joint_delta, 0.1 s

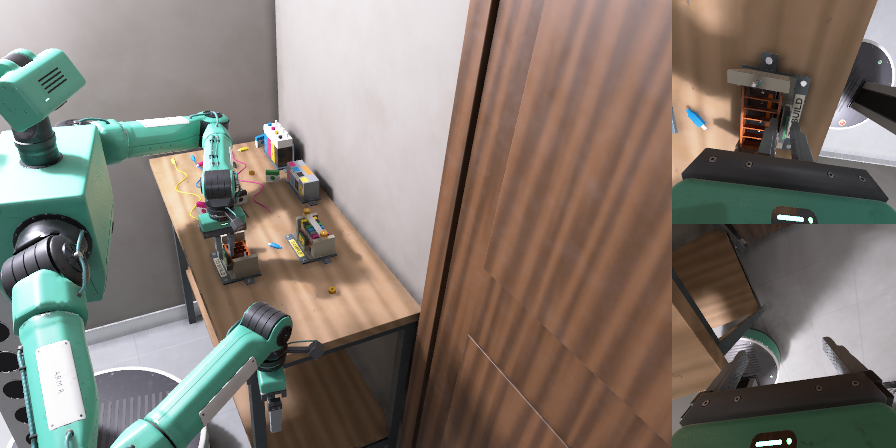R joints 27 72 -29 123 -104 98 -140, 440 -405 32, 0 0 -100, 0 -100 0, 110. L joints 77 32 -85 128 80 -95 14, 402 76 50, 0 0 -100, -99 -17 0, 19. Torso joints 546. Base. Camera 353 -1123 961, 23 79 -57, 97 -26 3

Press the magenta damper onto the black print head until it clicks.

L505500505502507497502500 B500500500
